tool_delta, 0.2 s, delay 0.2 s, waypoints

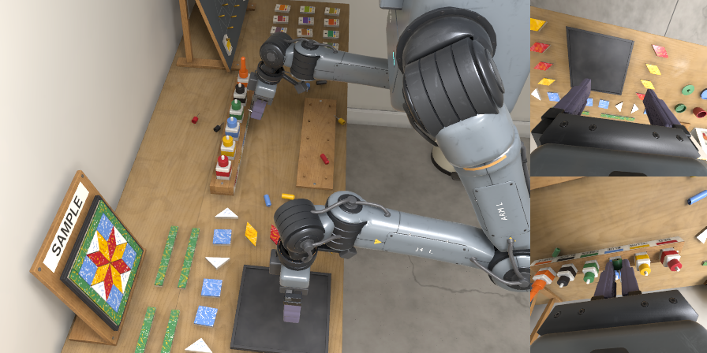R -18 972 1116, -24 97 3, -10 0 -100, 15. L 58 910 528, 0 100 0, -11 0 -99, 94. Base. Camera 1119, 0 74 67, 100 0 0

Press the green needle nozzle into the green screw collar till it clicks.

R481475501526444546485 L500500500 B499500500
